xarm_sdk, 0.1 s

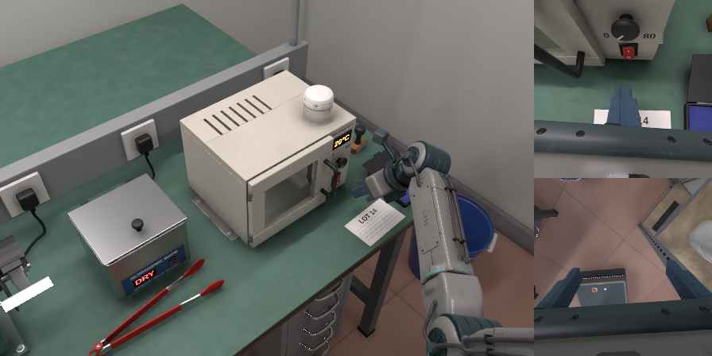R 725 -239 979, 0 0 -100, 0 -100 0, 110. L 683 452 814, 33 49 -80, 70 -70 -14, 0. Camera -107 588 1652, 69 6 -72, 10 -100 1
right.set_servo_cartesian([725.5, -239.5, 979.0, 179.9, 0.0, 0.0])
right.set_gripper_position(850)
left.set_servo_cartesian([682.9, 452.2, 814.4, -170.2, -35.3, 39.3])
left.set_gripper_position(0)

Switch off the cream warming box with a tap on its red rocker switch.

right.set_servo_cartesian([725.4, -239.4, 979.0, 179.9, 0.0, 0.0])
left.set_servo_cartesian([684.0, 453.6, 812.6, -170.2, -35.3, 39.3])
